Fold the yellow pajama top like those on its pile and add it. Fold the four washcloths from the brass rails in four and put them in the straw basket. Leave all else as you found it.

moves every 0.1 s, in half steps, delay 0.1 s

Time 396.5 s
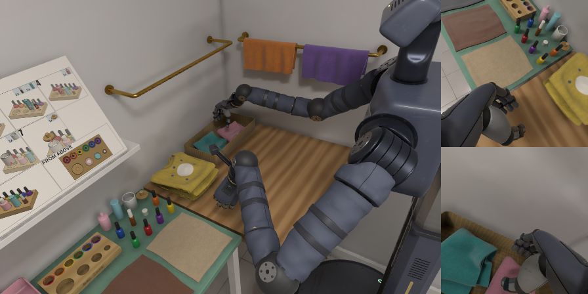C535 R488692568488599506432487572054t515513625i521581625m504582625r487582621l472584609e588661526 L491687444506568573563440550032t515477624i521430625m504430625r487430622l472427609e519659346

R529514533492510497500
R530520535492508497500
R529524533492510497500
R525526528492510497500
R520530519492508497500
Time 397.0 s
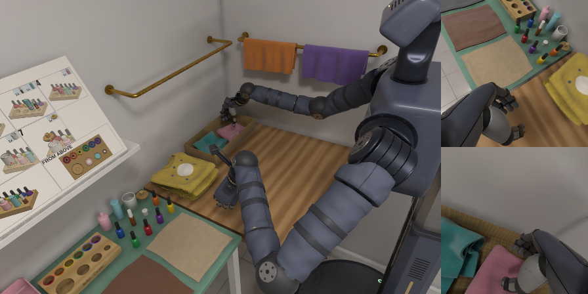C535 R496697577491600499439495579054t515512625i521581625m504582625r487582621l472584609e590661529 L491687444506568573563440550032t515477624i521430625m504430625r487430622l472427609e519659346

R511532510495506498500
R506536504497504499500
R502536499
R502536499
R502530499
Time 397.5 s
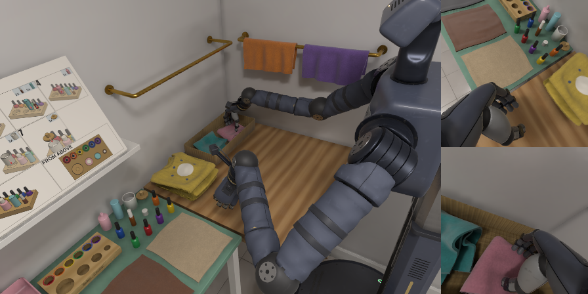C535 R499706579493600495442500582054t515512625i521582625m504582625r487582621l472584609e590662528 L491687444506568573563440550032t515477624i521430625m504430625r487430622l472427609e519659346

R502522499
hold
R500504500
hold
Rm500499500
hold
R499498498
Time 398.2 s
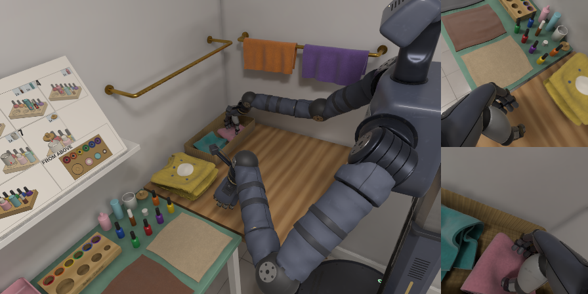C535 R499711579493600495442499582055t515512625i521582625m504582625r487582621l472584609e590662527 L491687444506568573563440550032t515477624i521430625m504430625r487430622l472427609e519659346

R499494498
R496492497
R496490497
R493492495
R490496494
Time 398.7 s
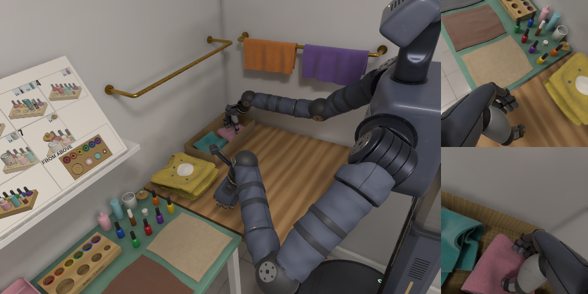C535 R499709579493600495442500582054t515512625i521582625m504581625r487582621l472584609e590662527 L491687444506568573563440550032t515477624i521430625m504430625r487430622l472427609e519659346

R487500491
R487500491
R489502492
R493504495
R496508497
